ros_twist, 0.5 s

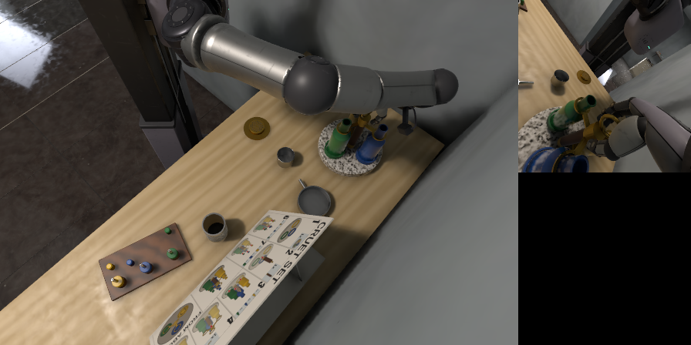R 464 -217 173, 0 0 -100, -77 64 0, 29, tips 12 18 104, 20 60 105, 5 59 106, -8 35 48. Base. Camera 188 -687 873, 1 42 -91, 100 -2 0

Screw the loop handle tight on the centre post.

twist: {linear: {x: 0.001, y: 0.000, z: -0.001}, angular: {x: 0.01, y: 0.01, z: 2.08}}
gripper: {position: 0.035}
thumb: {thumb_x: 0.002, thumb_y: -0.001, thumb_z: 0.000}
index: {index_x: 0.000, index_y: 0.000, index_z: 0.000}
middle: {middle_x: 0.000, middle_y: 0.002, middle_z: -0.001}
ring: {ring_x: 0.000, ring_y: -0.001, ring_z: 0.012}
cmd_vel: {linear: {x: 0.000, y: 0.000}, angular: {z: 0.000}}
